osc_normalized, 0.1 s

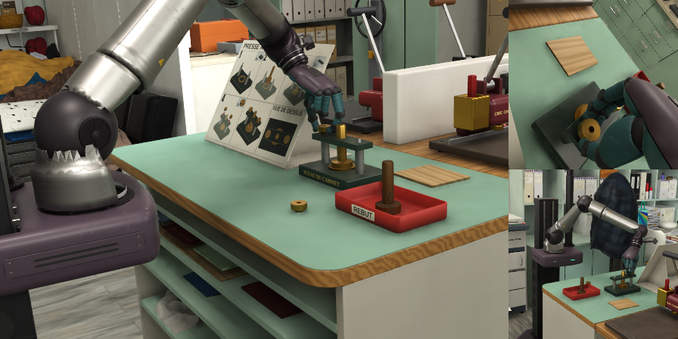R 600 234 105, 0 0 -100, 48 -88 0, 21, tips 15 28 124, 24 64 125, 6 64 125, -10 43 56, -22 42 51. Camera -53 -908 382, 38 89 -27, 91 -41 -7

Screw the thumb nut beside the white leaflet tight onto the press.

[0.000, 0.000, 0.000, 0.000, 0.001, 0.257, 0.83, -0.006, -0.062, 0.012, 0.006, 0.039, 0.006, -0.001, 0.038, 0.007, 0.000, 0.000, 0.000, 0.000, 0.000, 0.000]
